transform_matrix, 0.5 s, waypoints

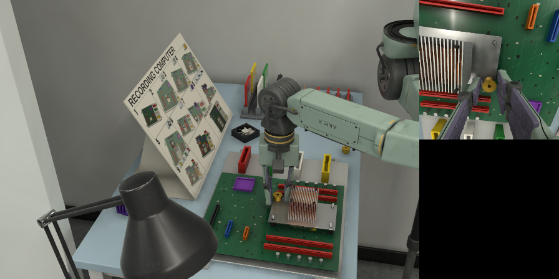R 485 210 60, 0 1 -100, 99 12 0, 27. Base. Camera 359 1136 809, 24 -81 -54, -97 -26 -5
matrix: -0.120 0.993 0.000 0.485 0.993 0.120 0.007 0.210 0.007 0.001 -1.000 0.060; gripper: 0.027
base: 0.000 0.000 0.000

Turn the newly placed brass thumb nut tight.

matrix: 0.597 0.802 0.004 0.486 0.802 -0.597 0.004 0.210 0.006 0.001 -1.000 0.060; gripper: 0.013
